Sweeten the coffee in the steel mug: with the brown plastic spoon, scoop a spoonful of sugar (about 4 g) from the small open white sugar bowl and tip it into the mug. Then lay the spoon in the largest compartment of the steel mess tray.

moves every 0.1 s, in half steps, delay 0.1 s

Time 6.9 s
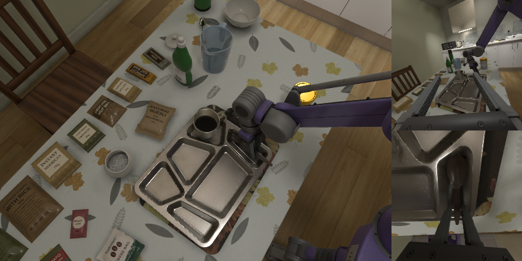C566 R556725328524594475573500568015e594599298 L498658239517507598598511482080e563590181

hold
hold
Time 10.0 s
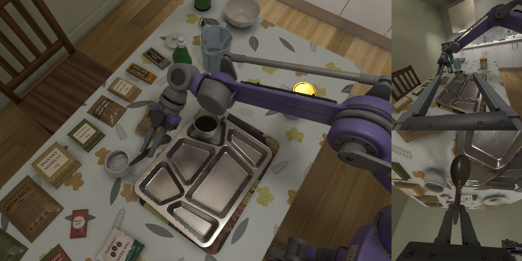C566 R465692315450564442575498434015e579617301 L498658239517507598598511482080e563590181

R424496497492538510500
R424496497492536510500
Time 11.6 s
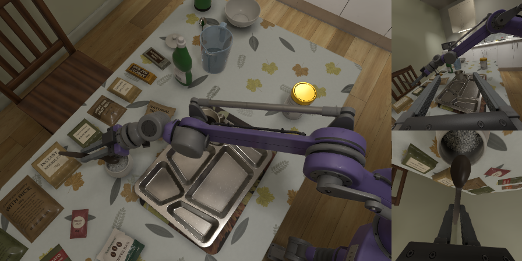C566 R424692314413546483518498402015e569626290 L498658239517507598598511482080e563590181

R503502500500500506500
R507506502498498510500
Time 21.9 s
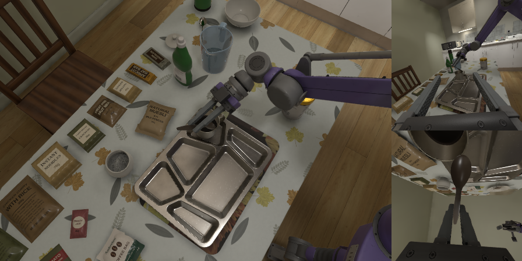C566 R504686329430551450557497418015e602594299 L498658239517507598598511482080e563590181

R539546424521494470500
R540548425523494468500
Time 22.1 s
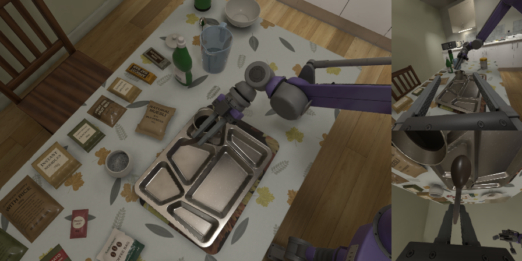C566 R509692319440565454559497419015e603591294 L498658239517507598598511482080e563590181

R540552428523494468500
R540558434521494470500
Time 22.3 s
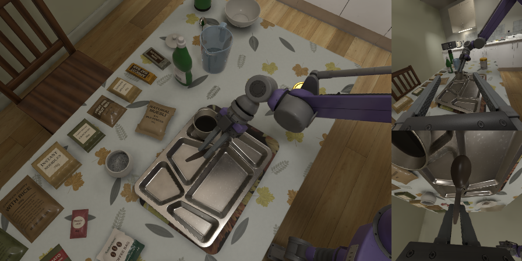C566 R513698311448575459560497420015e605588289 L498658239517507598598511482080e563590181

R537566442521494470500
R529572455520494471500
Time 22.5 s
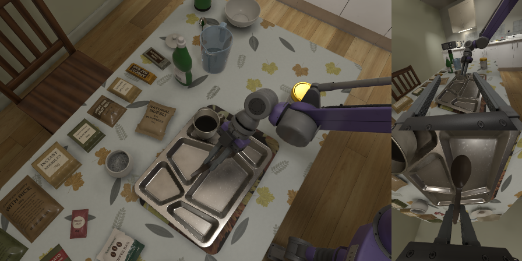C566 R516703306455581462561497421015e604587286 L498658239517507598598511482080e563590181

R521576467518496475500
R514572482515498481500
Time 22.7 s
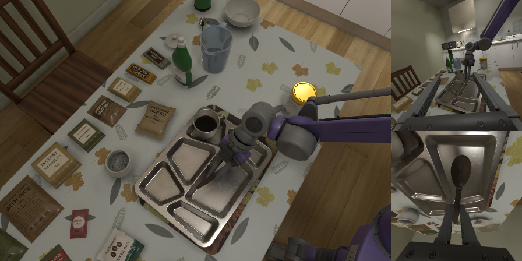C566 R520713301466589469562497422015e600589285 L498658239517507598598511482080e563590181

R506560492511498485500
R503548497506498489500
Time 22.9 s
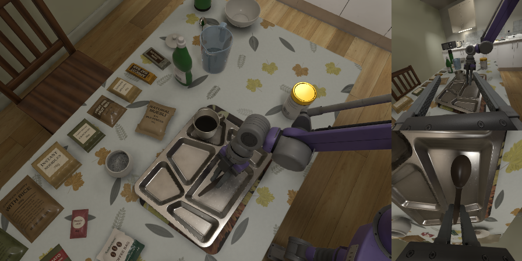C566 R521720300471592473563497422015e596592286 L498658239517507598598511482080e563590181

R501536499505498493500
R500526500
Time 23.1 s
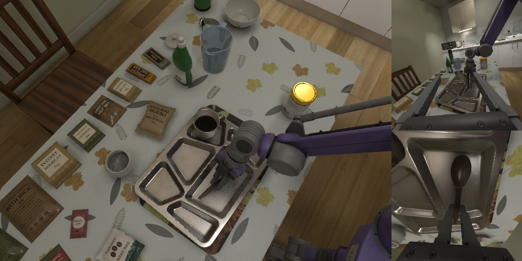C566 R521724300474593474563496423015e594594286 L498658239517507598598511482080e563590181

R500520500501500499500
R500512500
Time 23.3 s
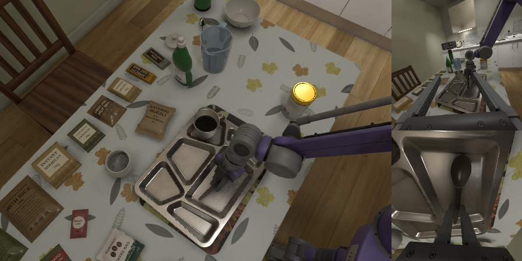C566 R521726299474593475563496423015e592595287 L498658239517507598598511482080e563590181

R500506500
hold
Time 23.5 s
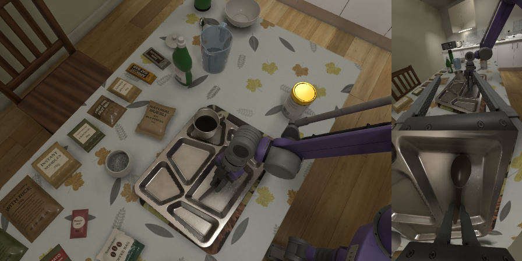C566 R521727299475593475563496422015e592596287 L498658239517507598598511482080e563590181

hold
hold
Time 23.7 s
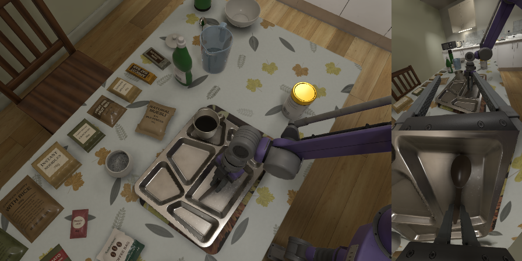C566 R521727299475593475563496422015e592596287 L498658239517507598598511482080e563590181

R500498500500500500512
hold
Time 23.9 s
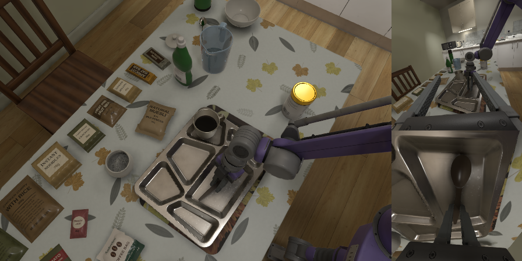C566 R521727299475593475563496422015e592596287 L498658239517507598598511482080e563590181

R500500500
hold
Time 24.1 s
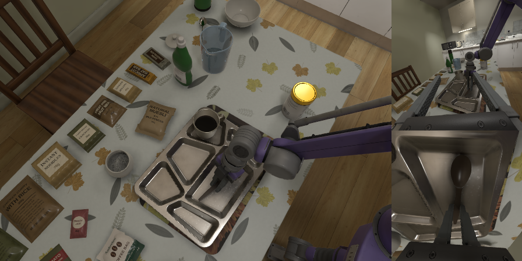C566 R521727299475593475563496422025e592596287 L498658239517507598598511482080e563590181

hold
hold
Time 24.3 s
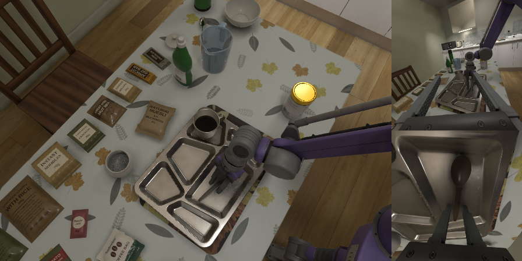C566 R521727299475593475563496422027e592596287 L498658239517507598598511482080e563590181

R501494501500500500509
R503480503
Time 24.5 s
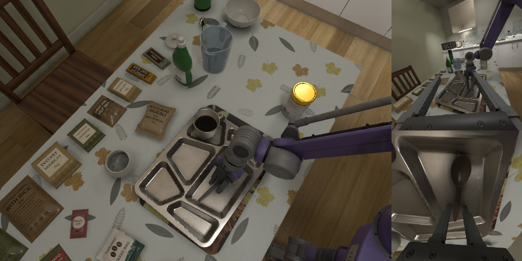C566 R521727299475593475563496422033e592595287 L498658239517507598598511482080e563590181

R505462506500500500515
R508444506
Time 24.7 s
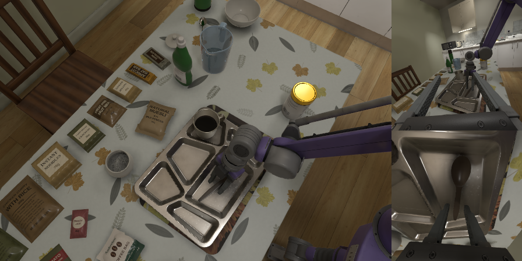C566 R521724300475593475563496423042e595593286 L498658239517507598598511482080e563590181

R510430508500500500517
R509420510
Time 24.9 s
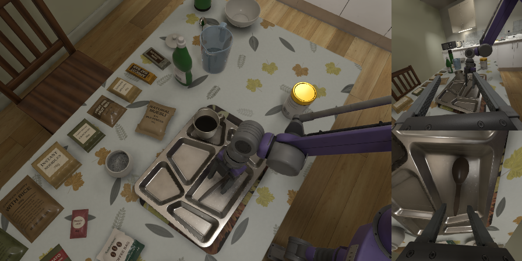C566 R522717301475593475563496423057e600589284 L498658239517507598598511482080e563590181

R509420510500500500516
R511428509
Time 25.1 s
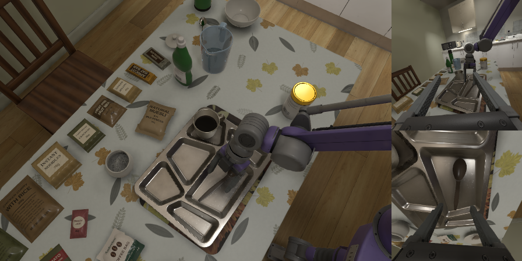C566 R523708302475594475563496423073e606585281 L498658239517507598598511482080e563590181

R508444506
R505462506
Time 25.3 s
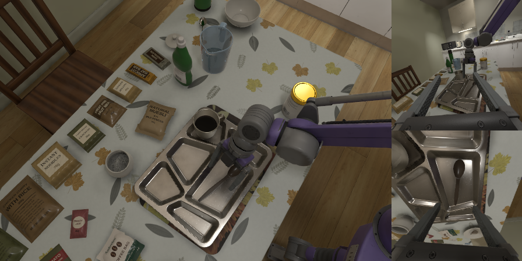C566 R524701303475594475563496423080e610582279 L498658239517507598598511482080e563590181

R503480503
R501492501
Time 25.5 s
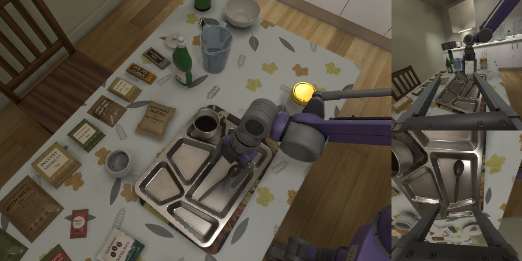C566 R525698303475594475563496423080e612582278 L498658239517507598598511482080e563590181

hold
hold
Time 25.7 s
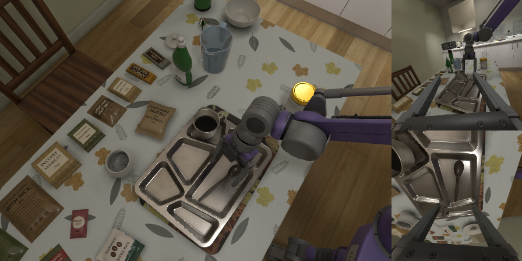C566 R525697303475594475563496423080e612582278 L498658239517507598598511482080e563590181

hold
hold
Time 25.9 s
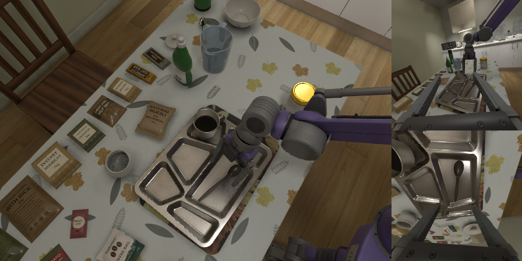C566 R525697303475594475563496423080e612582278 L498658239517507598598511482080e563590181

hold
hold
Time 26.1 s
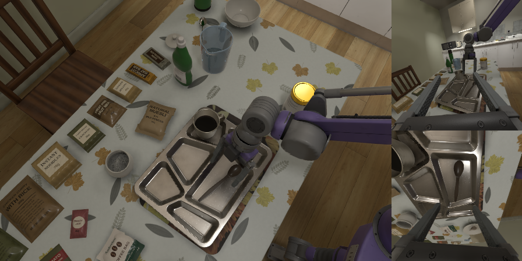C566 R525697303475594475563496423080e612582278 L498658239517507598598511482080e563590181

hold
hold
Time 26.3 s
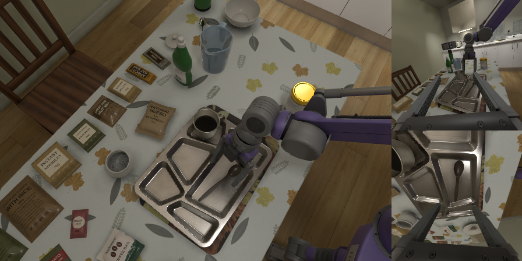C566 R525697303475594475563496423080e612582278 L498658239517507598598511482080e563590181

hold
hold
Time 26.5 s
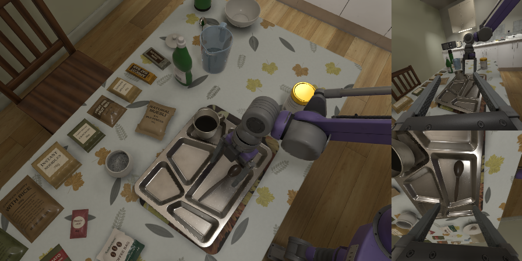C566 R525697303475594475563496423080e612582278 L498658239517507598598511482080e563590181

hold
hold
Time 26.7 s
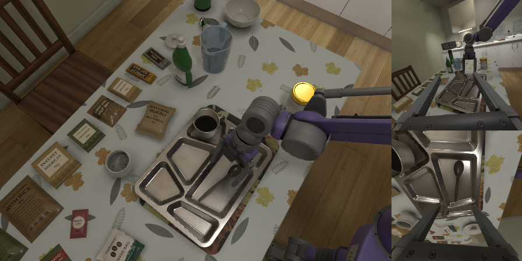C566 R525697303475594475563496423080e612582278 L498658239517507598598511482080e563590181

hold
hold
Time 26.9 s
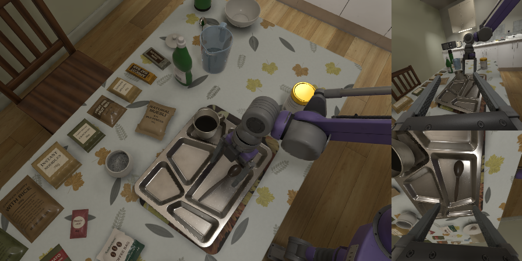C566 R525697303475594475563496423080e612582278 L498658239517507598598511482080e563590181

hold
hold
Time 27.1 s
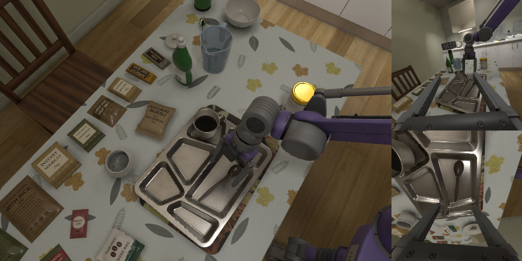C566 R525697303475594475563496423080e612582278 L498658239517507598598511482080e563590181

done
